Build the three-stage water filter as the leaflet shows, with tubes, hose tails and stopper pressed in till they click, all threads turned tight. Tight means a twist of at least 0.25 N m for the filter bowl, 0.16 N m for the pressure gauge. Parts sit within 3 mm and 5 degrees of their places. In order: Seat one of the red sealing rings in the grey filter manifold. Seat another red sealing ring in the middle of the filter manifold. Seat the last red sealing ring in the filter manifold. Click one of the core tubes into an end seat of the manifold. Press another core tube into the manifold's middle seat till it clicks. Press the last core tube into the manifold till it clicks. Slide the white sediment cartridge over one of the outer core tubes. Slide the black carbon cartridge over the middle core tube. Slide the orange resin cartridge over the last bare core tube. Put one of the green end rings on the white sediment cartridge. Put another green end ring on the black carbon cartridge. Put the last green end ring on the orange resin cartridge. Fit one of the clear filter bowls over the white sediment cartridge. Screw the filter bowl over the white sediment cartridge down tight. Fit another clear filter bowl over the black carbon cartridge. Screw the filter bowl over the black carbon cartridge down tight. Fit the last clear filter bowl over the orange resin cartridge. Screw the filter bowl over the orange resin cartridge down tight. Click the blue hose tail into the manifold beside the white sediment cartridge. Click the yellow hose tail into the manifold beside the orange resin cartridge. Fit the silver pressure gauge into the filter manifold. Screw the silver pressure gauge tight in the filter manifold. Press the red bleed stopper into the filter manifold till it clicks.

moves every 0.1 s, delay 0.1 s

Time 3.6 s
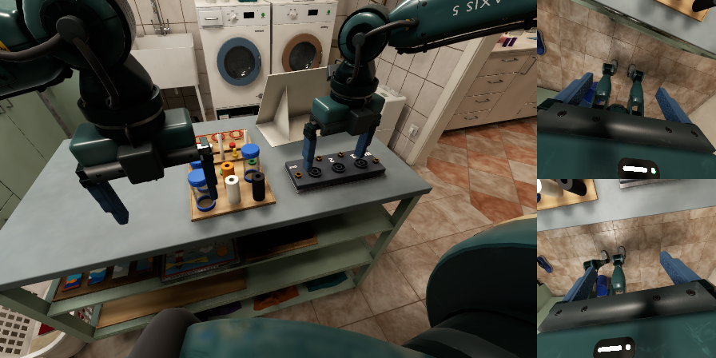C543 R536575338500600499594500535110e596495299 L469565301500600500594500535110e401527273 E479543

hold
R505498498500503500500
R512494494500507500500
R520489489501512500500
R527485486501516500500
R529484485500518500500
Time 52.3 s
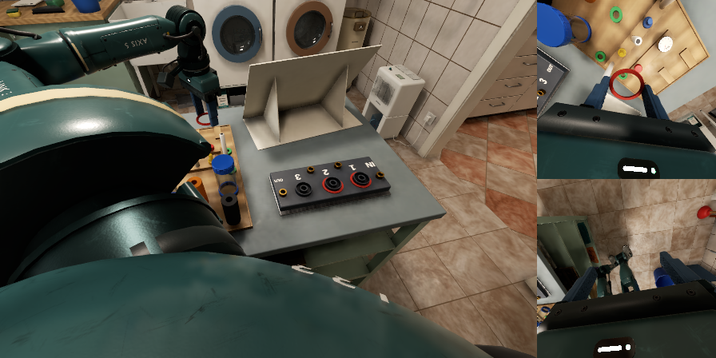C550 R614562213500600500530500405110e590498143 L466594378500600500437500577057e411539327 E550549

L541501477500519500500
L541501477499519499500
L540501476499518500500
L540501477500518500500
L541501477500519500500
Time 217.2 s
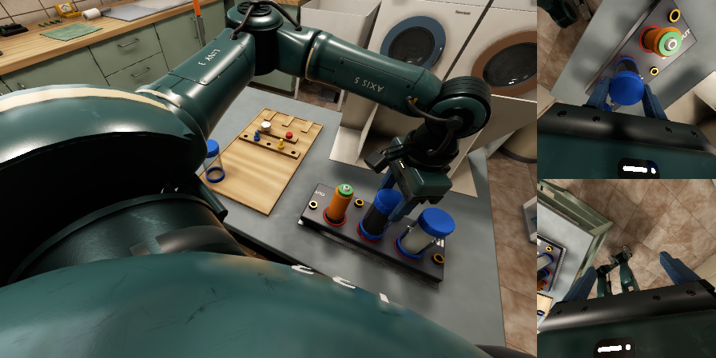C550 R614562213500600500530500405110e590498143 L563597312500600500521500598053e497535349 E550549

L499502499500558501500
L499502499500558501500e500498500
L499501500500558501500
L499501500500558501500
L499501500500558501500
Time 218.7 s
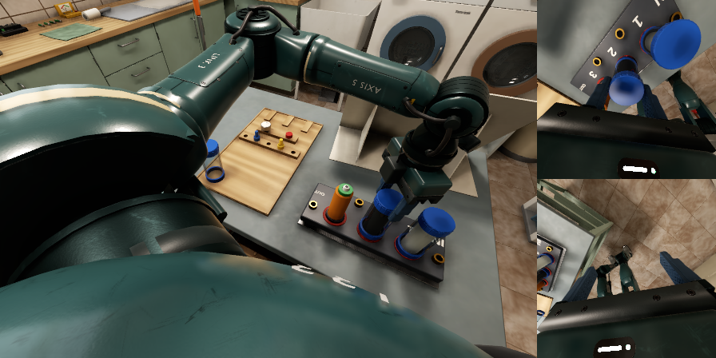C550 R614562213500600500530500405110e589498143 L562597312500600500485500401053e497537349 E550549

hold
hold
L500501500500500500500
hold
L500501500500500500511
hold
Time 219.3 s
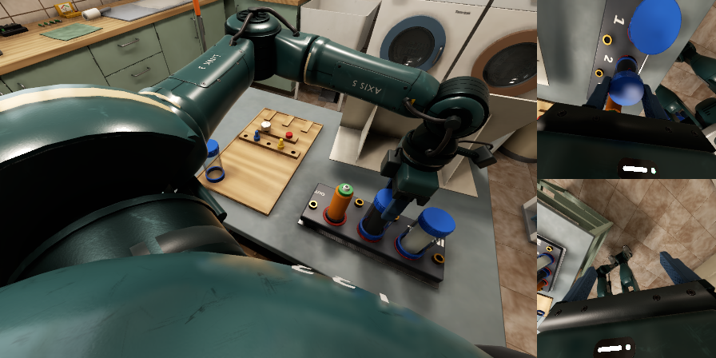C550 R614562213500600500530500405110e589498143 L562598312500600500464500407053e497537349 E550549

hold
L500500500
L500500500501496500500
L500500500501476500500e502496499
L501499500500455500500
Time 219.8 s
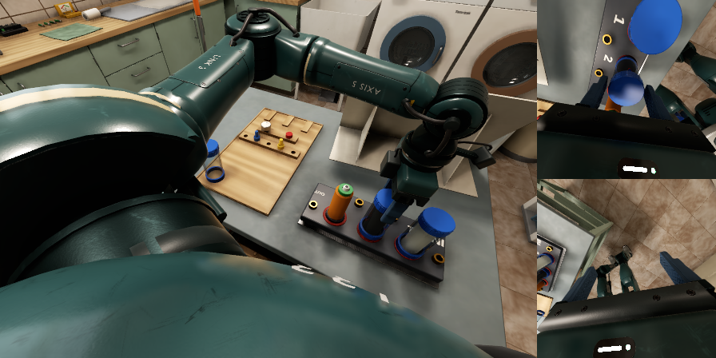C550 R614562213500600500530500405110e589498143 L562598312500600500469500405064e497537349 E550549

L501499500500444499500
L500499500500443499500
L500500500500442500500e500498500
L500500500500442500500
L500500500500442500500
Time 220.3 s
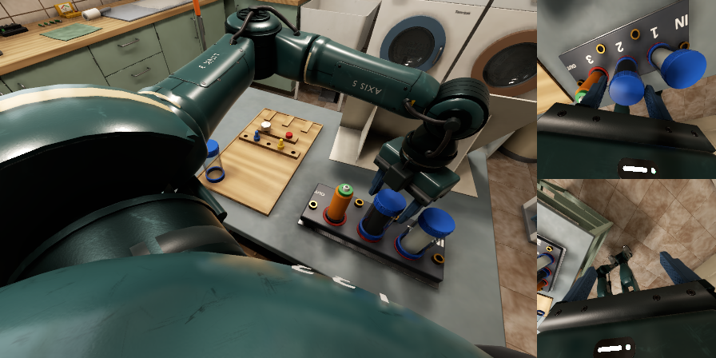C550 R614562213500600500530500405110e590498143 L562598312500600500555500417064e497536349 E550549

L500500500500442500500
L500500500500443500500e500498500
L500500500501442499500
L500500500501442499500
L500500500500442500500
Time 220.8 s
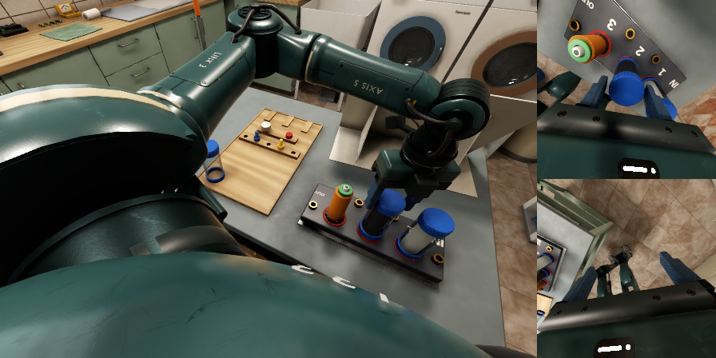C550 R614562213500600500530500405110e590498143 L562598312500600501600500505064e497536349 E550549

L500500500500442500500e500498500
L500500500500442500500
L500500499500442499500
L500500500500442499500
L500500500500442500500e499495500
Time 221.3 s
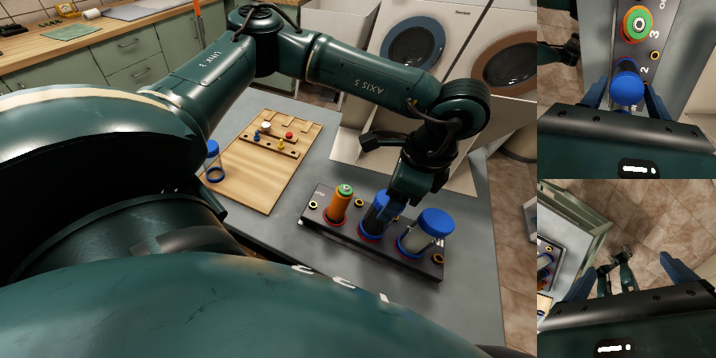C550 R614562213500600500530500405110e590498143 L562598312500600500536500593064e497536349 E550549

L500500500500442500500
L500500500501442500500
L500500500500442500500
L500500500500442500500
L500500500500442500500
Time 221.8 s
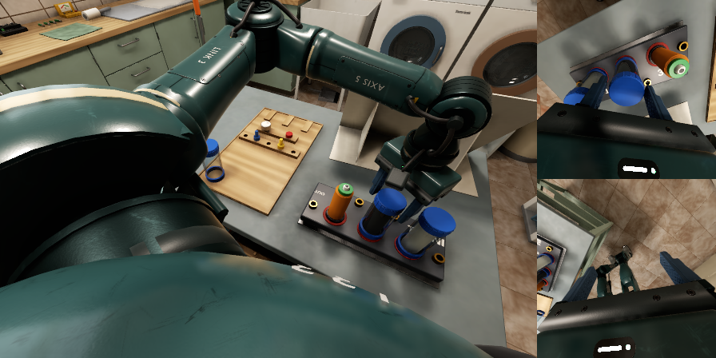C550 R614561213500600500530500405110e589498143 L562597312500600500446500584064e497534349 E550549

L500500500501442500500
L500500500501442500500
L500500500500442500500e500497500
L500500500500442499500
L500500500500442499500
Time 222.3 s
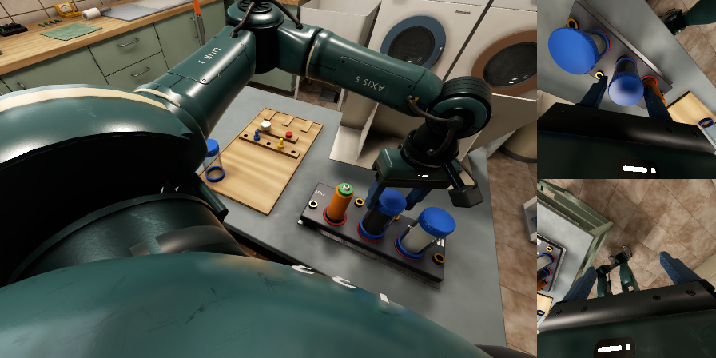C550 R614562213500600500530500405110e589498143 L562598312500600500400500495064e497534349 E550549

L500501500500446500485
L500500500500465500500
hold
L500500500500498500500
L500500500500504500500
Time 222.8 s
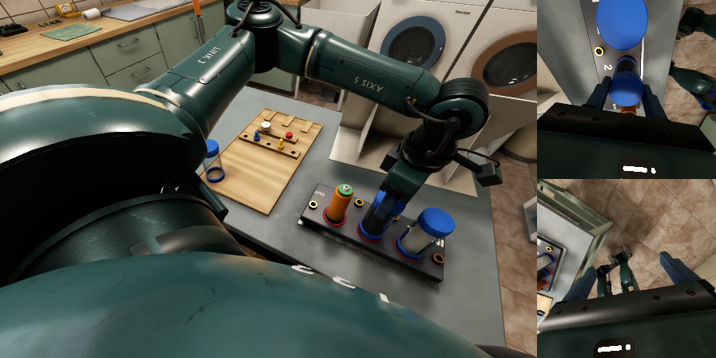C550 R614562213500600500530500405110e589498143 L562598312500600500429500430054e497534349 E550549

L500500500500525500495e501496499
L500500500500547500500
L499500500500558501500
L499500500500561501500
L499500500500561501500
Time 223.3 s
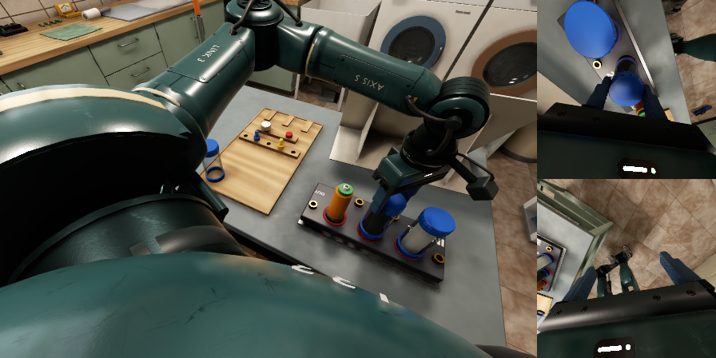C550 R614562213500600500530500405110e589498143 L562598312500600500401500488054e497533349 E550549

L500500500500561501500
L500500500500561501500
L499500500500561501500e502498499
L499500500500561501500
L499500500500561501500
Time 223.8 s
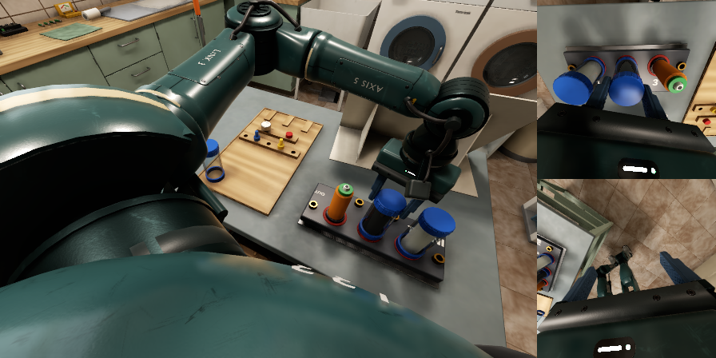C550 R614562213500600500530500405110e589498143 L562598312500600500444500583054e497534349 E550549

L500500500500561501500
L500500500501561501500
L500500500500562500500
L500500500500561500500e500500500
L500500500500561500500
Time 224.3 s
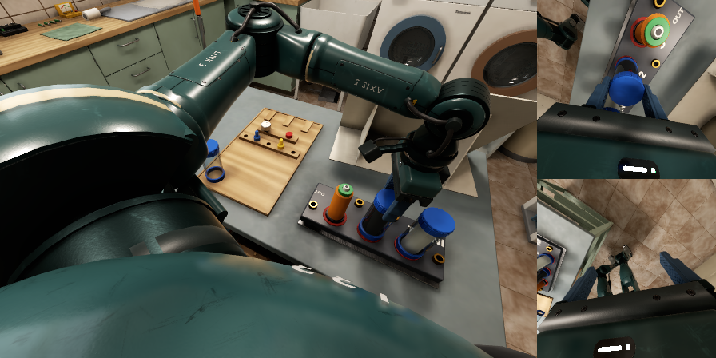C550 R614562213500600500530500405110e589498143 L563598312500600500539500592054e497536349 E550549

L500500500500561500500
L500500500500562500500
L500500500500561501500e500498500
L500500500500561501500
L500500500500561501500
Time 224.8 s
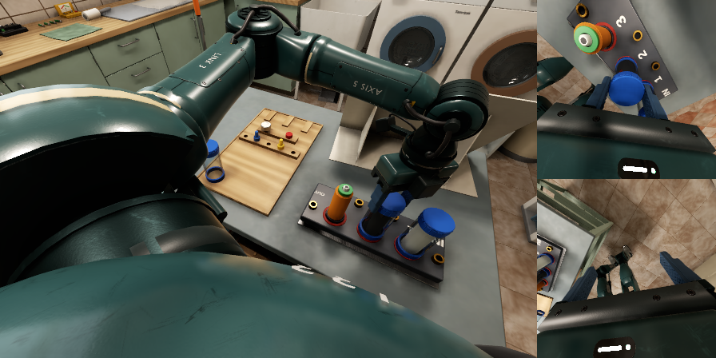C550 R614562213500600500530500405110e589498143 L563598312500600500600500496054e497536349 E550549

L499500500500561501500
L499500500500561501500
L499500500500561501500e502499499
L499500500500561501500
L500500500500562501500
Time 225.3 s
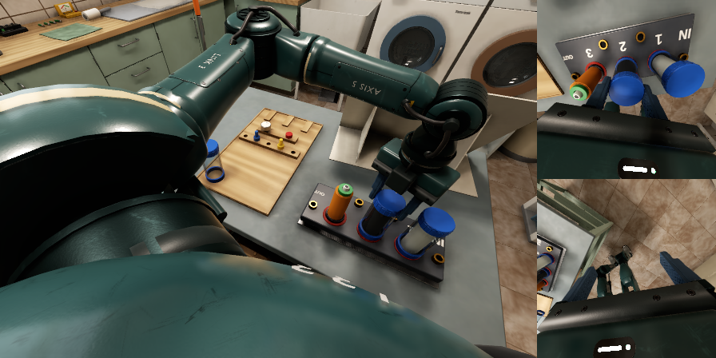C550 R614562213500600500530500405110e589498143 L563598312501600500542500409054e497536349 E550549

L499500500500557501500
L499500500501536501500
L499500500501515500500
hold
hold
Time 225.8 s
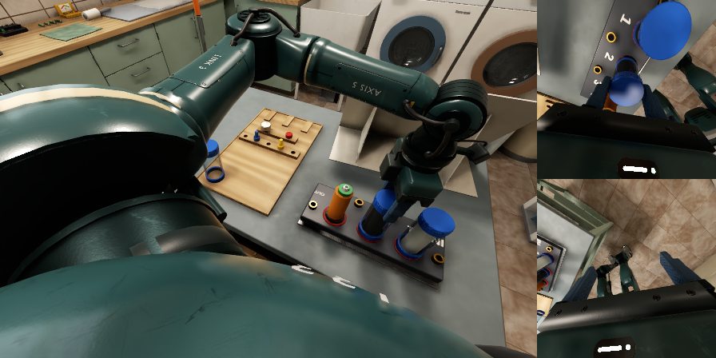C550 R614562213500600500530500405110e589498143 L562598312500600500477500403054e497537349 E550549

L500500500500499500511
hold
L500500500
hold
L500500500501496500500
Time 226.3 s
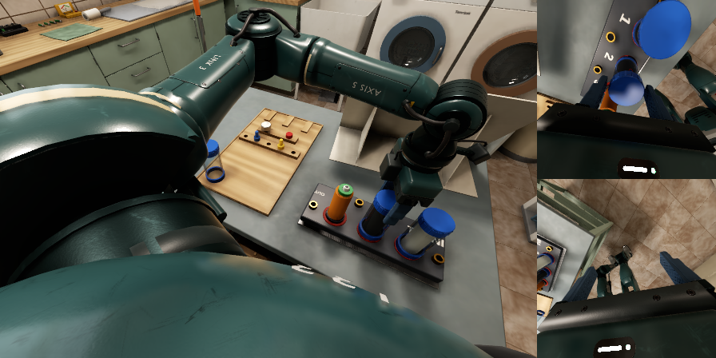C550 R614562213500600500530500405110e590498143 L562598312500600500477500403065e497537349 E550549

L500500500501477500500
L500500500500457500500e500497500
L500500500500446500500
L500500500500444499500
L500500500500443499500
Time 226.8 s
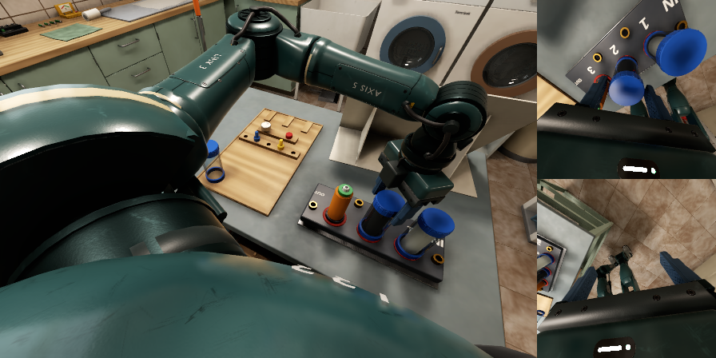C550 R614562213500600500530500405110e590498143 L562599312500600500538500407065e497537349 E550549

L500500500500443500500e500498500
L500500500500443500500
L500500500501444500500
L500500500500443500500
L500500500500443499500
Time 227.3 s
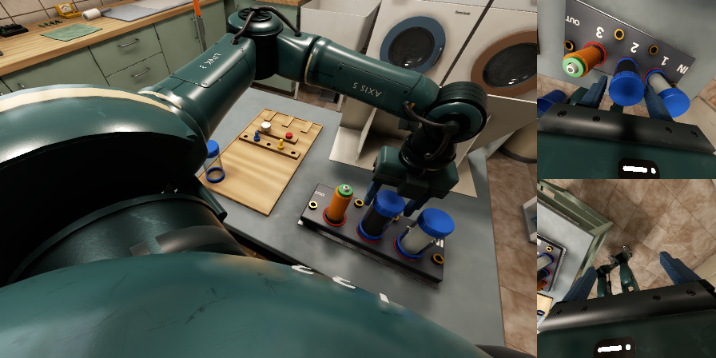C550 R614562213500600500530500405110e590498143 L562599312500600501599501484065e497537349 E550549

L500500500500443499500e499496500
L500499500500444500500
L500499500500444500500
L500500500500443500500
L500501500501443500500
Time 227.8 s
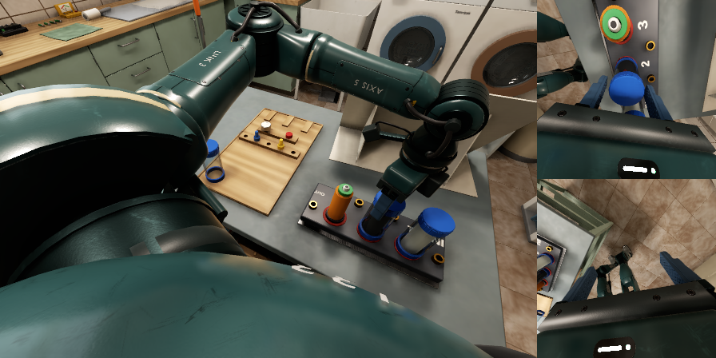C550 R614562213500600500530500405110e589498143 L562598312500600500565500576065e497535349 E550549

L500500500501443500500
L500500500500444500500
L500500500500444499500e499496500
L500500500500443499500
L500500500500443500500
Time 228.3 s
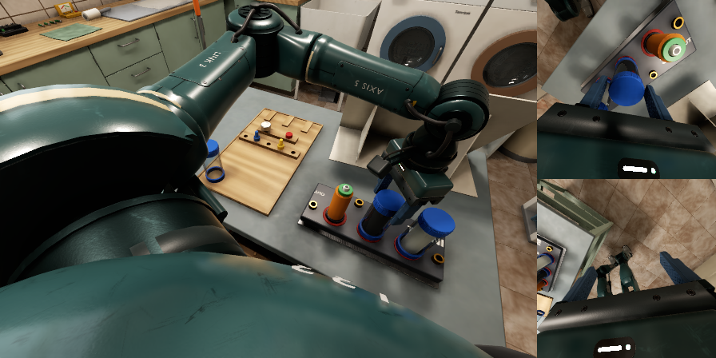C550 R614562213500600500530500405110e589498143 L562598312500600500479500598065e497535349 E550549

L500500500500443500500
L500500500501443500500
L500500500501444500500
L500500499500444500500e500497500
L500500500500443499500
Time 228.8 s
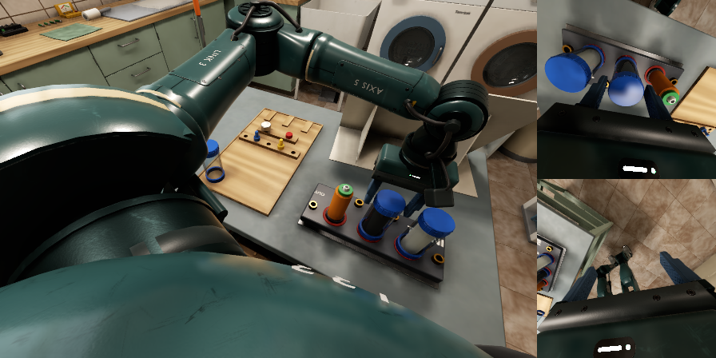C550 R614562213500600500530500405110e590498143 L562599312500600500403499524065e497535349 E550549

L500500500500443499500
L500500500500443500500
L500500500500447500484e501496499
L500500500500466500500
hold
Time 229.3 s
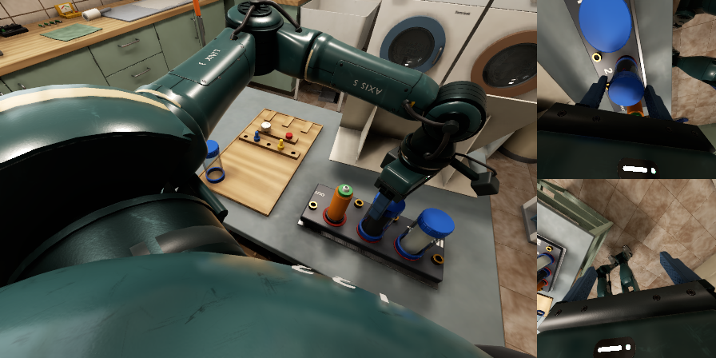C550 R614562213500600500530500405110e589498143 L562599312500600500426500433059e497533349 E550549

hold
L500499500500504500500
L500499500500525500500
L500500500500547501500
L500500500500559501500
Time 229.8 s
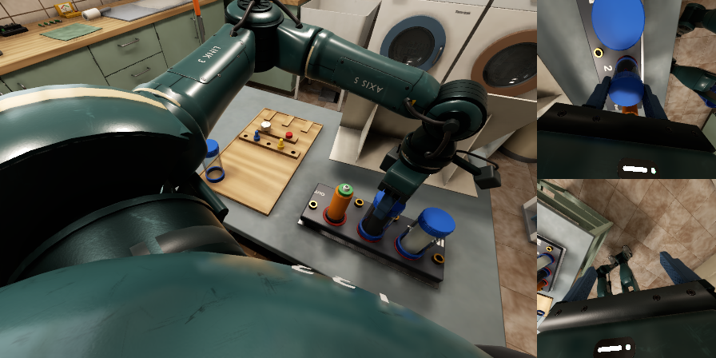C550 R614562213500600500530500405110e589498143 L562598312500600500420500440054e497533349 E550549

L499500500500560501500
L499500500500561501500
L499500500500561501500e502499499
L499500500500561501500
L499500500500561501500
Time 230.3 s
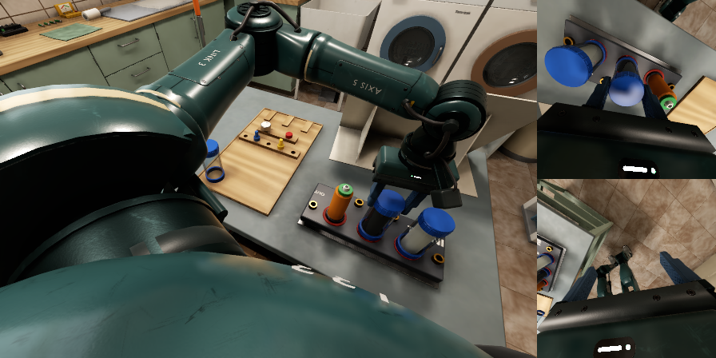C550 R614562213500600500530500405110e589498143 L563599312501600500414501551054e497535349 E550549

L499500500500561501500
L499500500500561501500
L499500500501561501500
L499500500501561501500e502497499
L499500500501562501500
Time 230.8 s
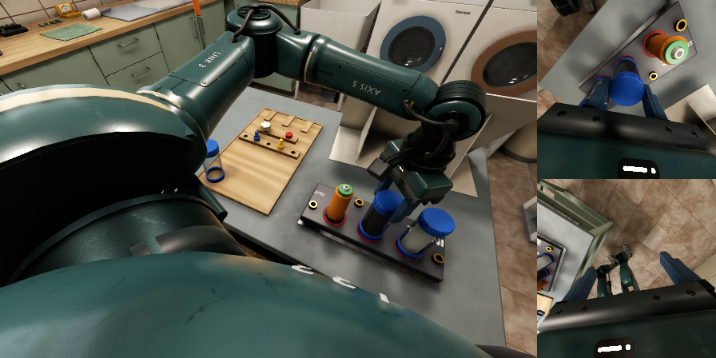C550 R614562213500600500530500405110e589498143 L562599312500600500495500600054e497536349 E550549

L499500500501561501500
L499500500501561501500
L499500500501561500500
L500500500500561500500
L500500500500561500500
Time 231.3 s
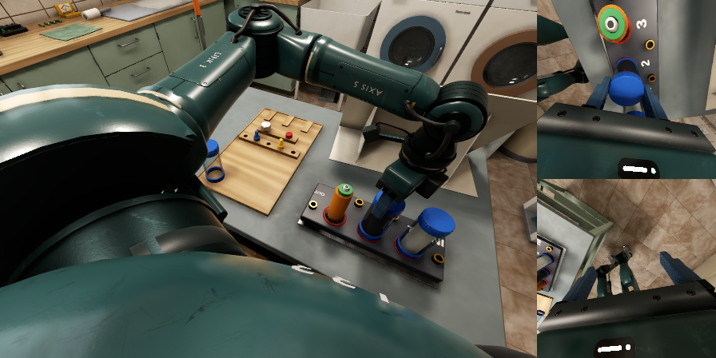C550 R614562213500600500530500405110e589498143 L562599312500600500587500549054e497536349 E550549

L500500500500561500500e500499500
L500500500500562501500
L499500500500561501500
L499500500500561501500
L499500500500561501500
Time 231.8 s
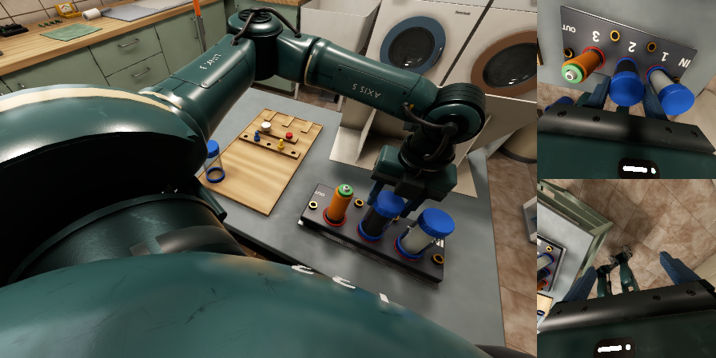C550 R614562213500600500530500405110e590498143 L563599312501600500577500436054e497537349 E550549

L500500500500561501500e502498499
L500500500500561501500
L500500500500557501500
L500500500500537501500
hold
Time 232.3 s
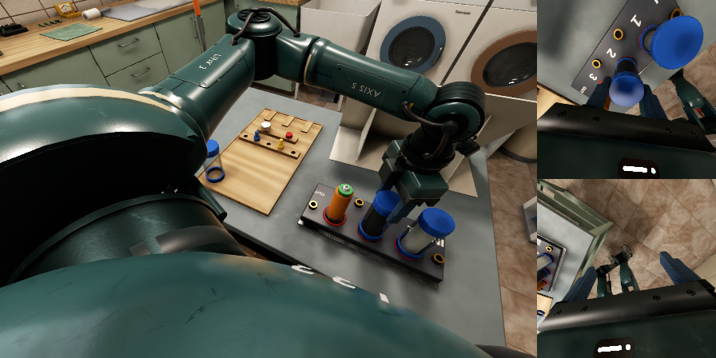C550 R614562213500600500530500405110e590498143 L563599312500600500491500400054e497537349 E550549

hold
hold
L500500500500500500511
hold
hold
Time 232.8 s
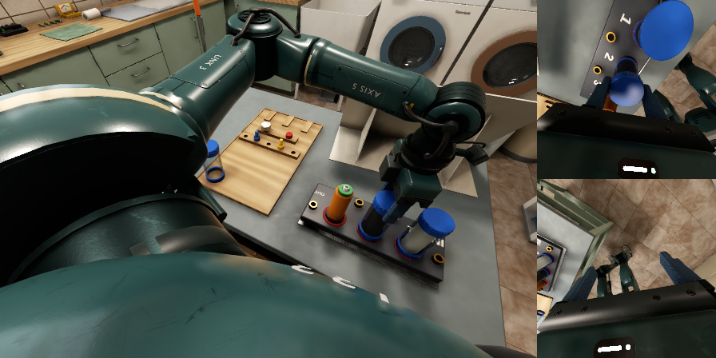C550 R614562213500600500530500405110e589498143 L563599312500600500478500402062e497537349 E550549

hold
L500500500501487500500
L500499500501464500500
L500499500500447500500e500498500
L500500500500440499500
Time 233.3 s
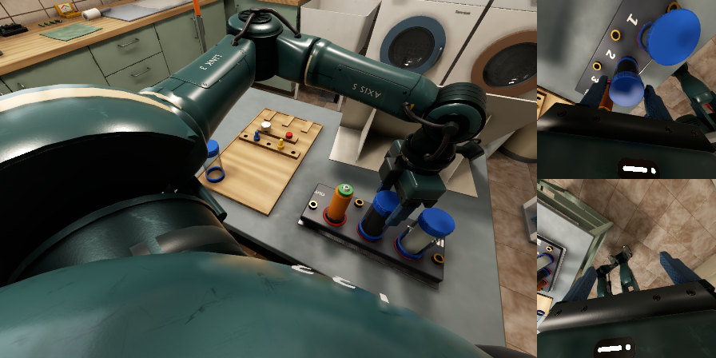C550 R614562213500600500530500405110e589498143 L563599312500600501511501401065e497537349 E550549

L500500500500439499500
L499500500500440500500
L500500500500439500500e500498500
L500500500500439500500
L500500500500440499500
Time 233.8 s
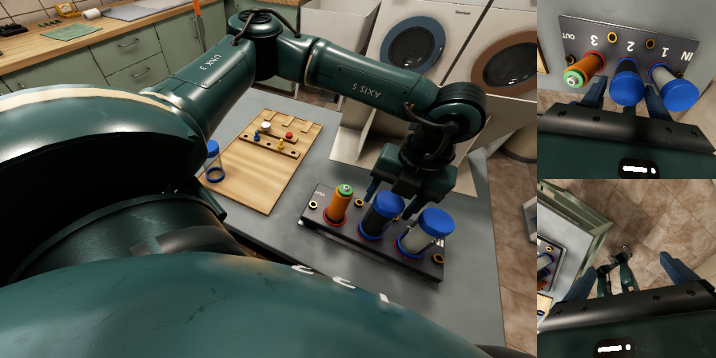C550 R614562213500600500530500405110e590498143 L562599312500600501593500464065e497536349 E550549

L500500500500440499500
L500500500500439500500e502498499
L500500500500439500500
L500500500501440500500
L500501500501440500500
